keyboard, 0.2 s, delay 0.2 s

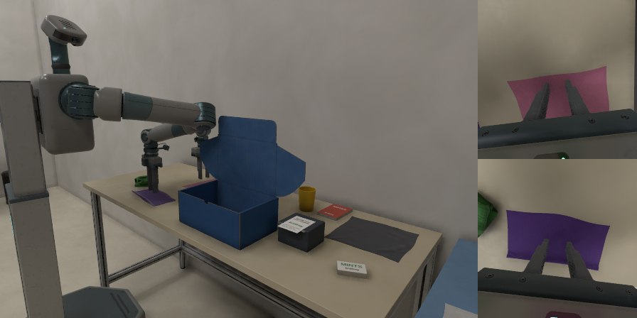R -414 489 1461, 0 100 -1, 63 0 -77, 40. L -194 490 1690, -1 100 -1, 75 1 66, 37. Base. Camera 528, 0 23 97, 100 0 0

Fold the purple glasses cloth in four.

-
